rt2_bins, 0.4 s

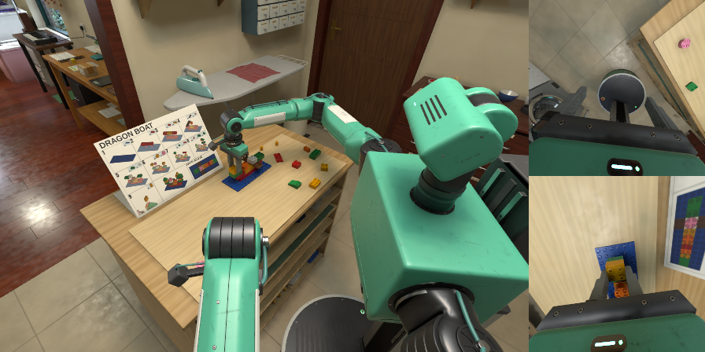R 540 -447 91, -1 0 -100, 83 -55 0, 30. L 412 176 252, 0 0 -100, 10 -99 0, 110. Base. Camera 354 414 792, 6 -76 -65, -99 -10 3

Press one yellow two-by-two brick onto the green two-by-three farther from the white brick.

0 128 128 128 128 128 128 152 128 128 128 128 128 128 0 128 128 128
